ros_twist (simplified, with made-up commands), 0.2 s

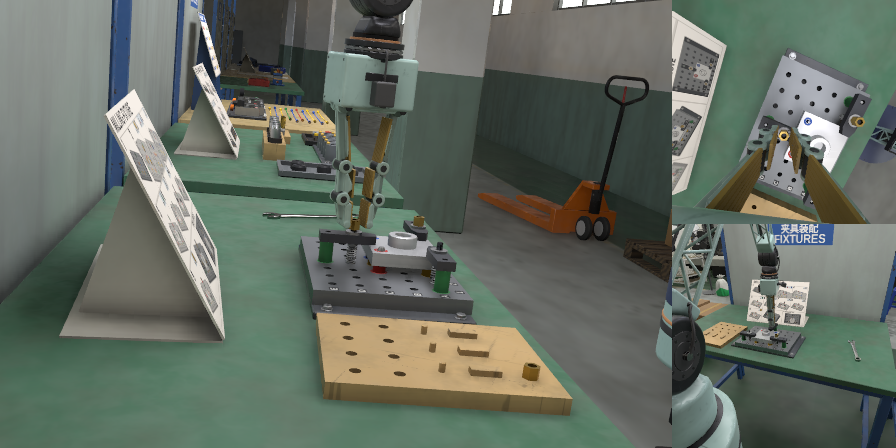R 770 109 106, 0 0 -100, -96 -27 0, 24. Camera 944 1317 351, -12 -97 -22, -99 10 10

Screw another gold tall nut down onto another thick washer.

twist: {linear: {x: 0.000, y: 0.000, z: 0.000}, angular: {x: 0.00, y: 0.00, z: 1.54}}
gripper: {position: 0.024}
